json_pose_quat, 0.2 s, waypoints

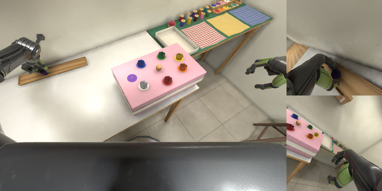R 342 -418 219, 26 1 -96, 93 25 26, 43, tips 15 18 124, 24 76 125, 6 76 125, -10 40 66, -21 39 59. L 545 603 27, 5 -1 -100, -11 -99 0, 30, tips 15 -23 124, 24 -68 126, 6 -69 126, -10 -40 67, -22 -39 60. Base. Head 0 62. Camera 85 0 567, 47 0 -88, 0 -100 0
{"right": {"position": [0.342, -0.418, 0.219], "rotation": [0.102, 0.604, 0.785, 0.086], "gripper": 0.043, "thumb": [0.015, 0.018, 0.124], "index": [0.024, 0.076, 0.125], "middle": [0.006, 0.076, 0.125], "ring": [-0.010, 0.040, 0.066], "little": [-0.021, 0.039, 0.059]}, "left": {"position": [0.545, 0.603, 0.027], "rotation": [0.002, 0.998, -0.054, 0.023], "gripper": 0.030, "thumb": [0.015, -0.023, 0.124], "index": [0.024, -0.068, 0.126], "middle": [0.006, -0.069, 0.126], "ring": [-0.010, -0.040, 0.067], "little": [-0.022, -0.039, 0.060]}, "base": [0.000, 0.000, 0.000], "head": [-0.002, 1.080]}

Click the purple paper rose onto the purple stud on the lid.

{"right": {"rotation": [0.101, 0.604, 0.785, 0.086], "little": [-0.021, 0.040, 0.059]}, "left": {"gripper": 0.012, "thumb": [0.018, -0.049, 0.117], "index": [0.022, -0.057, 0.122], "middle": [0.006, -0.057, 0.121], "ring": [-0.010, -0.040, 0.064], "little": [-0.021, -0.039, 0.058]}}
